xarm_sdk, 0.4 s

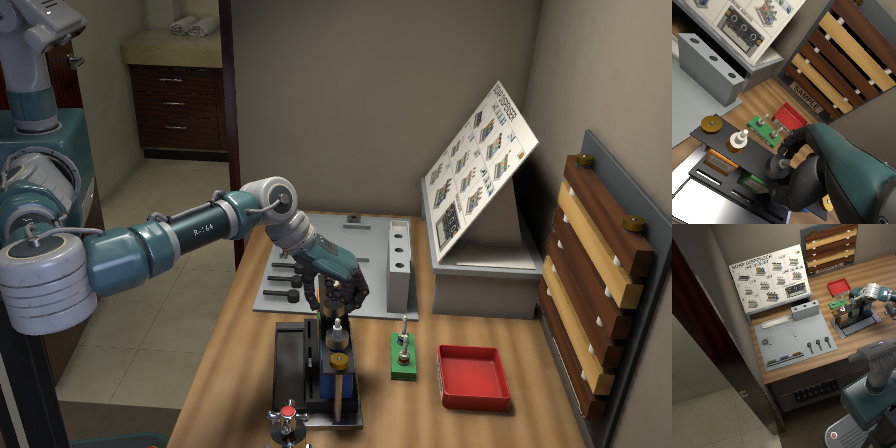R 539 -318 155, -1 0 -100, 99 -12 -1, 41, tips 14 19 124, 24 74 125, 6 74 125, -10 40 63, -21 39 57. Base. Camera 375 -1134 750, 18 86 -47, 98 -19 2
arm.set_servo_cartesian([539.0, -317.6, 154.9, -179.5, -0.1, 83.1])
arm.set_gripper_position(360)
arm.move_thumb(14.4, 18.6, 124.0)
arm.move_index(23.7, 74.4, 125.2)
arm.move_middle(6.4, 74.2, 124.9)
arm.move_ring(-9.7, 39.5, 63.0)
arm.move_little(-21.2, 39.3, 57.3)
base.move(0.0, 0.0, 0.0)

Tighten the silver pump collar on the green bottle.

arm.set_servo_cartesian([540.9, -318.2, 154.3, -180.2, -0.3, 122.7])
arm.set_gripper_position(359)
arm.move_thumb(15.0, 18.6, 124.0)
arm.move_index(23.7, 73.7, 125.1)
arm.move_middle(6.4, 74.0, 124.6)
arm.move_ring(-10.3, 39.6, 64.0)
arm.move_little(-21.1, 38.8, 57.7)
